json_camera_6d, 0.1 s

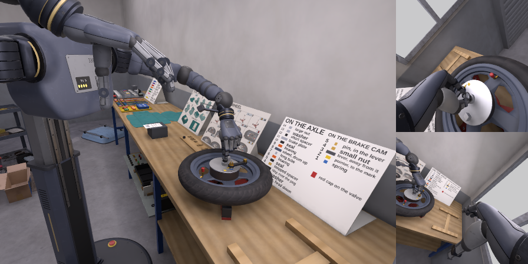R -110 -70 380, 23 89 39, 93 -32 18, 96, tips 15 -11 124, 21 103 125, 4 105 126, -13 105 122, -28 103 103. L 108 88 839, -1 95 30, -16 -30 94, 3, tips 16 -34 124, 16 -60 125, 7 -44 65, -10 -41 57, -21 -40 52. Base. Camera 523, 2 -94 -34
{"right": {"position": [-0.110, -0.070, 0.380], "rotation": [-0.282, -0.325, 0.903, 0.931, -0.319, 0.177], "gripper": 0.096, "thumb": [0.015, -0.011, 0.124], "index": [0.021, 0.103, 0.125], "middle": [0.004, 0.105, 0.126], "ring": [-0.013, 0.105, 0.122], "little": [-0.028, 0.103, 0.103]}, "left": {"position": [0.108, 0.088, 0.839], "rotation": [-0.987, 0.041, -0.157, -0.162, -0.302, 0.939], "gripper": 0.003, "thumb": [0.016, -0.034, 0.124], "index": [0.016, -0.060, 0.125], "middle": [0.007, -0.044, 0.065], "ring": [-0.010, -0.041, 0.057], "little": [-0.021, -0.040, 0.052]}, "base": [0.000, 0.000, 0.000]}

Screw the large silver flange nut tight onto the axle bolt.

{"right": {"position": [-0.109, -0.070, 0.380], "rotation": [-0.283, -0.325, 0.903, 0.931, -0.318, 0.177], "gripper": 0.096, "thumb": [0.015, -0.011, 0.123], "index": [0.021, 0.105, 0.125], "middle": [0.004, 0.105, 0.126], "ring": [-0.013, 0.106, 0.122], "little": [-0.027, 0.103, 0.103]}, "left": {"position": [0.108, 0.088, 0.839], "rotation": [-0.982, -0.081, 0.168, 0.184, -0.289, 0.939], "gripper": 0.000, "thumb": [0.017, -0.051, 0.118], "index": [0.019, -0.041, 0.118], "middle": [0.007, -0.044, 0.064], "ring": [-0.010, -0.041, 0.057], "little": [-0.021, -0.040, 0.052]}, "base": [0.000, 0.000, 0.000]}
